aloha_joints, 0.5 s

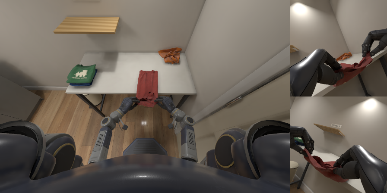R joints 23 -20 -6 91 96 -57 -95, 412 -82 79, 49 61 -62, 62 25 74, 0, tips 15 40 125, 21 54 127, 2 50 127, -13 47 122, -28 49 109. L joints 1 -21 1 91 107 -44 -101, 407 51 77, 50 -61 -62, -62 25 -74, 0, tips 14 -38 125, 20 -52 126, 5 -52 126, -13 -47 122, -28 -49 109. Torso joints 631. Base. Head 0 60. Camera 98 0 695, 50 0 -87, 0 -100 0
[0.023, -0.365, 0.012, 1.596, 1.876, -0.772, -1.762, 0.00, 0.014, -0.038, 0.125, 0.020, -0.052, 0.126, 0.005, -0.052, 0.126, -0.013, -0.047, 0.122, -0.028, -0.049, 0.109, 0.407, -0.342, -0.112, 1.592, 1.680, -1.001, -1.658, 0.00, 0.015, 0.040, 0.125, 0.021, 0.054, 0.127, 0.002, 0.050, 0.127, -0.013, 0.047, 0.122, -0.028, 0.049, 0.109, 0.631, 0.000, 0.000, 0.000, -0.001, 1.046]

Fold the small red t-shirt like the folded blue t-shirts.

[-0.113, -0.403, 0.127, 1.902, 1.414, -0.779, -1.140, 0.00, 0.019, -0.068, 0.111, 0.020, -0.034, 0.118, 0.005, -0.042, 0.121, -0.013, -0.047, 0.121, -0.027, -0.049, 0.109, 0.329, -0.361, -0.047, 1.885, 1.350, -1.051, -1.170, 0.00, 0.019, 0.072, 0.110, 0.019, 0.035, 0.118, 0.005, 0.039, 0.120, -0.013, 0.047, 0.122, -0.028, 0.050, 0.109, 0.631, 0.000, 0.000, 0.000, -0.003, 1.044]
